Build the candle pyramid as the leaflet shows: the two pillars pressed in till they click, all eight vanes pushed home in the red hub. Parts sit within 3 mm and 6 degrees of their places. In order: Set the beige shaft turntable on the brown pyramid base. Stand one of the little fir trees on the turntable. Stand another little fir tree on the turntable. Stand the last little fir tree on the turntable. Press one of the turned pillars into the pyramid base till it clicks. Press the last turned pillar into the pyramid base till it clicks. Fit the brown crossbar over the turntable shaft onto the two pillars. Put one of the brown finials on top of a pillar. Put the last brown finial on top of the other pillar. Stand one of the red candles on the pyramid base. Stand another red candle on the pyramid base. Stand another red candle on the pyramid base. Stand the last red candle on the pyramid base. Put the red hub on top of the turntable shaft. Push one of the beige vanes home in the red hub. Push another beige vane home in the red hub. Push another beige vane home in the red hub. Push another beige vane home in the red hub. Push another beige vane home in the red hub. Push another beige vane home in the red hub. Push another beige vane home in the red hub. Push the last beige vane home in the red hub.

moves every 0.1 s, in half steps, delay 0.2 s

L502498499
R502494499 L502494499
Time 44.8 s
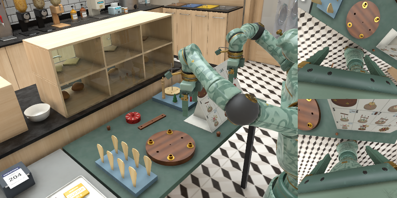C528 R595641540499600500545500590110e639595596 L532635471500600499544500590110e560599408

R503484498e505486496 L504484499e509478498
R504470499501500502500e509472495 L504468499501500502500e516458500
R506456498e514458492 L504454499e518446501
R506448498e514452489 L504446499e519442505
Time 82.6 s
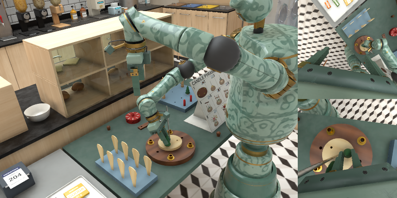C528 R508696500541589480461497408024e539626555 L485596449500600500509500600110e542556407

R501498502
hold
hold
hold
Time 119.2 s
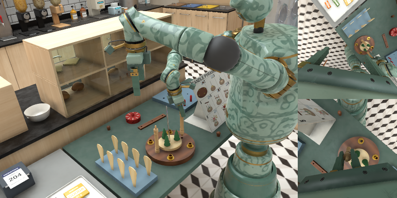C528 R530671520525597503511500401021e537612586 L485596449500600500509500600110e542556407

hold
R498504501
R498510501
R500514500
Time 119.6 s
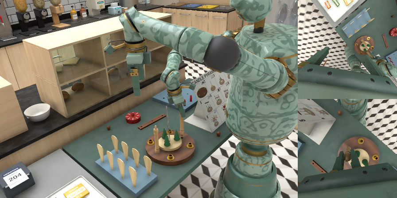C528 R530671520525597503512500401021e537612586 L485596449500600500509500600110e542556407

R500514500
R500514500
R501514502
R503516500
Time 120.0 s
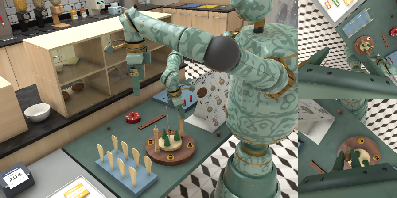C528 R529674520525597503512500401021e537613586 L485596449500600500509500600110e542556407

R501520502
hold
hold
R501522502
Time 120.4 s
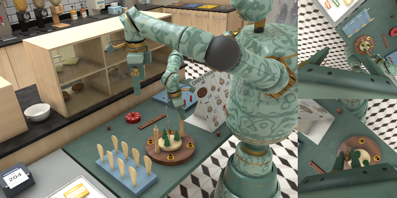C528 R529675520524597503512500401021e537613586 L486596449500600500509500600110e542556407

hold
R501518502
R500500500
R500480500
R503476500
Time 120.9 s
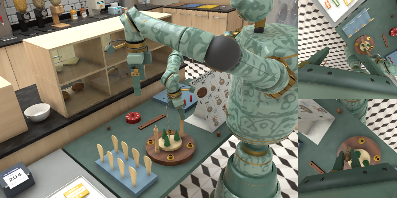C528 R529675520525597503512500401021e537613586 L486596449500600500509500600110e542556407

hold
R503496500502500499500
R500498500
hold
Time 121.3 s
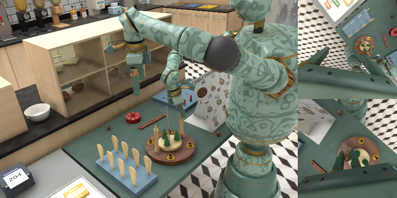C528 R530672520525597503512500401021e537612586 L485596449500600500509500600110e542556407

hold
hold
hold
R501504502
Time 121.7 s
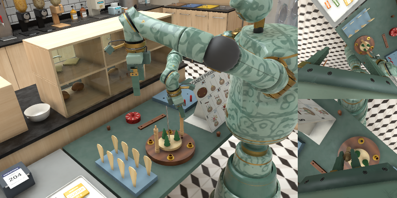C528 R529672520525597504512501401021e536611586 L485596449500600500509500600110e542556407

R501508502
R501510502
R503512500
R502516499
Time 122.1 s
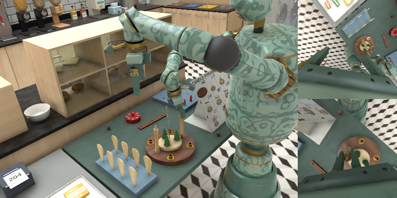C528 R529673520525597504512501401021e537612586 L485596449500600500509500600110e542556407

R500516500
R500516500
R501514502
R502508499
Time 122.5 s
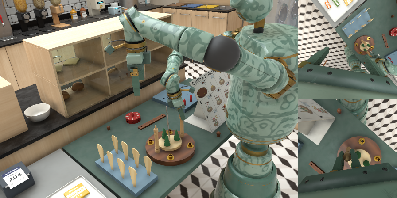C528 R529676520525597504512501401021e537614585 L485596449500600500509500600110e542556407

hold
hold
R501500502
hold
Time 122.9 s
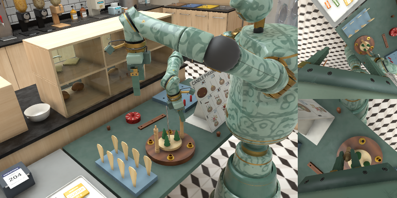C528 R529678520525597504512501401021e537615585 L485596449500600500509500600110e542556407

R501506502
R502514499
R500518500
R500522500
R500522500
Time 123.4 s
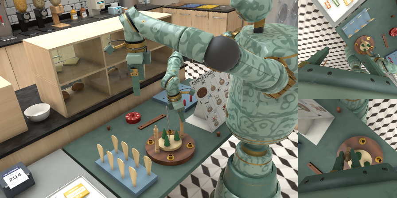C528 R529679520525597504512501401021e537615585 L485596449500600500509500600110e542556407

hold
hold
R501514502
R501506502
R500500500
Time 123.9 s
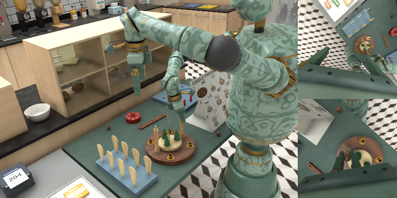C528 R529679520525597504512501401021e537615585 L486596449500600500509500600110e542556407

R500496500
R500494500
hold
hold
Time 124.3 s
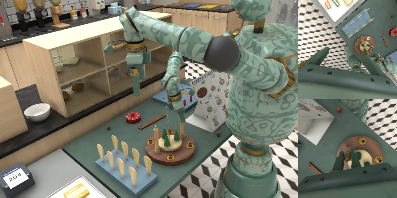C528 R529679520525597503512501401021e537615585 L485596449500600500509500600110e542556407

R500494500500500500521
hold
hold
R503500500
hold
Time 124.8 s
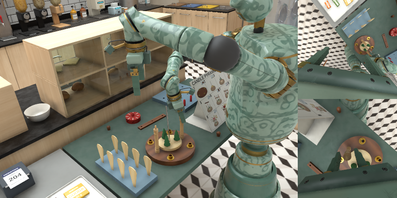C528 R529678520525597504512501401042e537615585 L485596449500600500509500600110e542556407

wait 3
R500490500500500500512
R497478500
R496464501
R496456501
R494450499
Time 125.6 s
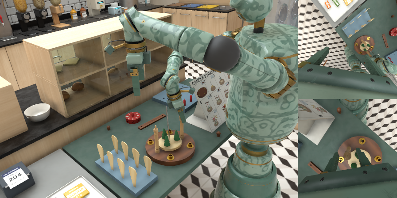C528 R529675520525597504512501401054e537612586 L485596449500600500509500600110e542556407

R493446501
R489452509
R483464524e502482519
R475486548498498501500
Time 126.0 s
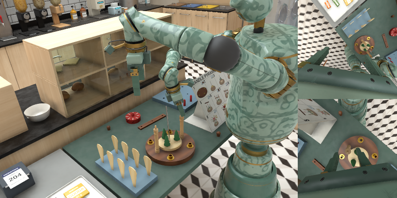C528 R528666520525597503512500401054e536607586 L485596449500600500509500600110e542556407

R468506572498496501500
R461524585497488505500
R459534589495480509500
R459542589494476512500
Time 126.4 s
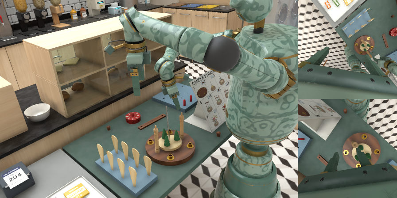C528 R523662529525597503513500401054e538604593 L485596449500600500509500600110e542556407

R459548589494476512500
R459552587494476512500
R461556585496474511500
R462558581496474511500
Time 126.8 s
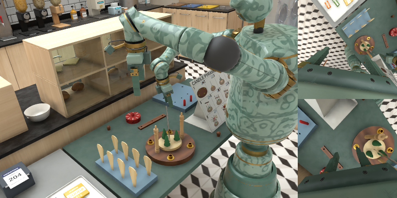C528 R514671548517598502528497404054e544605605 L485596449500600500509500600110e542556407

R464564580497474512500
R466570576496476514500
R468576569497476512500
R474578554497478512500
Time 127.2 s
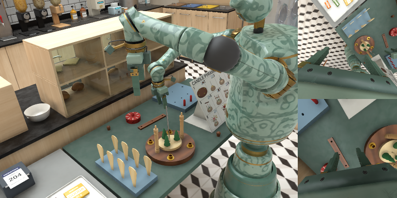C528 R506683565510600501546497411054e550609613 L485596449500600500509500600110e542556407

R482576538499480511500
R489562522499486508500
R496544508499492506500
R498522501
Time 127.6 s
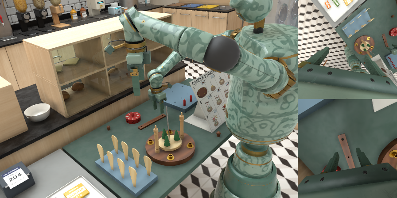C528 R501699577502600500560499420054e554616615 L485596449500600500509500600110e542556407

hold
hold
hold
hold
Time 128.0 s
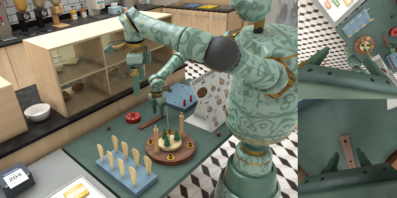C528 R500705579499600500563501422054e554620614 L485596449500600500509500600110e542556407

R500512497500498500500
R499526496
R499532496
R499528498
R500516500
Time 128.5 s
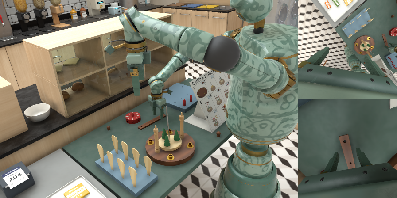C528 R500709578500600500564500423054e554621613 L485596449500600500509500600110e542556407

hold
R502500499
hold
R500500500500500500460
R500500500500500500460
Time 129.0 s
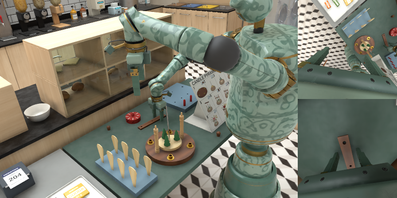C528 R500712578499600500564501423054e553623611 L485596449500600500509500600110e542556407

R500498500500500500460
R502498499500500500490
R502498499500500500490
R500500500500500500490
hold
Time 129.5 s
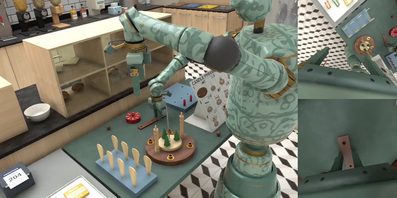C528 R499712578500600500564500423027e553623611 L485596449500600500509500600110e542556407

hold
R503498500
hold
hold
hold
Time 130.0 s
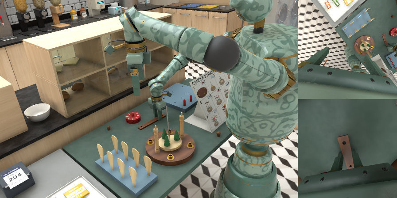C528 R499712578500600500564500423027e553623611 L485596449500600500509500600110e542556407

R500484500
R502468499
R502452493
R505440483500502500500
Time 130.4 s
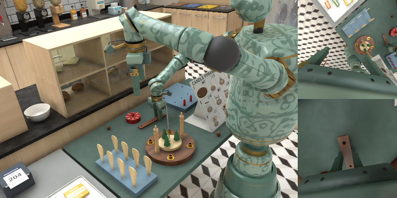C528 R499710578499600500564501423027e553623612 L485596449500600500509500600110e542556407

R508424468
R511414456
R512410447500502500500
R514412440
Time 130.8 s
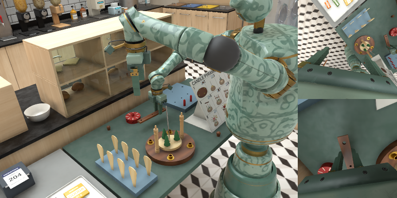C528 R501697573499600500563501422027e553616615 L485596449500600500509500600110e542556407

R514414438499502498500
R514414435
R516416433499502498500
R518418432500502500500
